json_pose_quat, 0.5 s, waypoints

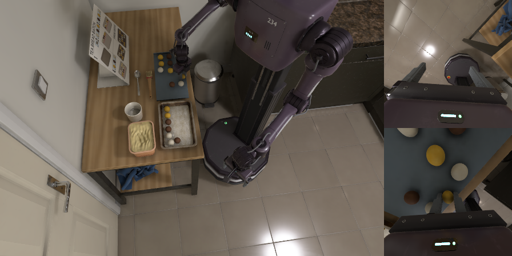R 165 -411 823, -1 0 -100, -100 -10 1, 27. L 423 240 912, 0 0 -100, 0 -100 0, 110. Base. Camera 824 379 2014, -33 -36 -87, -74 68 1
{"right": {"position": [0.165, -0.411, 0.823], "rotation": [0.003, 0.741, -0.671, -0.001], "gripper": 0.027}, "left": {"position": [0.423, 0.240, 0.912], "rotation": [0.002, -1.000, -0.001, 0.002], "gripper": 0.110}, "base": [0.000, 0.000, 0.000]}

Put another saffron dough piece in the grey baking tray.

{"right": {"position": [0.192, -0.383, 0.872], "rotation": [-0.014, 0.743, -0.667, 0.043], "gripper": 0.025}, "left": {"position": [0.423, 0.240, 0.911]}}
